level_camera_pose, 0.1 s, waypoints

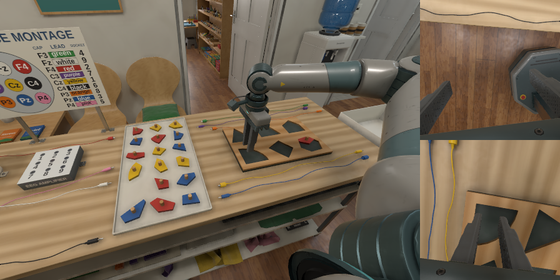R 145 466 504, 1 100 1, -27 0 96, 28. L -522 329 12, 0 100 0, 88 0 48, 128. Base. Head -29 41. Camera 557, 0 66 75, 100 0 0
R536616376501600501473500596028 L370582253500600500588500548128 B500500500 E500500

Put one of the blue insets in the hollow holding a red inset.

R524616371500600500486500599028 B500501500
